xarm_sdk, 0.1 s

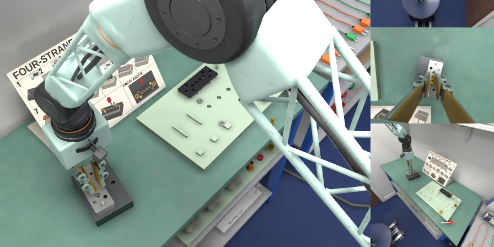R 826 151 111, 0 0 -100, 13 99 0, 18. Camera 294 377 1041, 42 -44 -79, -72 -69 0
arm.set_servo_cartesian([826.0, 151.0, 110.6, -180.0, 0.3, 172.3])
arm.set_gripper_position(86)

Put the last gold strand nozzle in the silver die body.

arm.set_servo_cartesian([816.5, 120.3, 116.6, -180.0, 0.0, 172.3])
